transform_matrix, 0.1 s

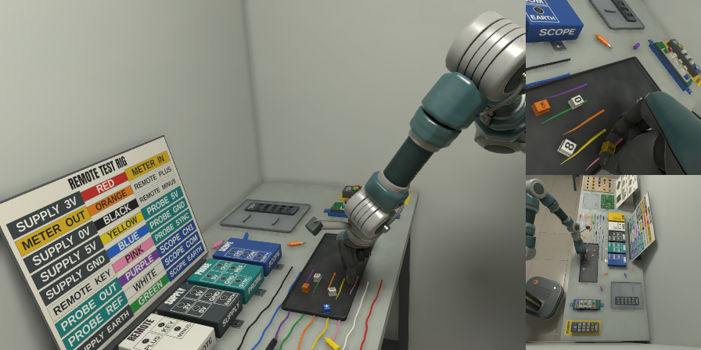R 325 -392 38, 1 -1 -100, -72 -69 0, 2, tips 15 35 124, 16 60 125, 7 44 69, -10 40 61, -21 40 55. Base. Camera 1039 26 561, -70 -64 -32, -64 76 -10
matrix: 0.690 -0.724 0.005 0.325 -0.724 -0.690 -0.009 -0.392 0.011 0.003 -1.000 0.038; gripper: 0.002; thumb: 0.015 0.035 0.124; index: 0.016 0.060 0.125; middle: 0.007 0.044 0.069; ring: -0.010 0.040 0.061; little: -0.021 0.040 0.055
base: 0.000 0.000 0.000

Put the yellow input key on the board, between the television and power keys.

matrix: 0.471 -0.882 0.008 0.295 -0.881 -0.471 -0.045 -0.411 0.044 0.014 -0.999 0.059; gripper: 0.000; thumb: 0.016 0.047 0.121; index: 0.018 0.048 0.121; middle: 0.007 0.044 0.067; ring: -0.010 0.040 0.059; little: -0.021 0.040 0.054
base: 0.000 0.000 -0.001
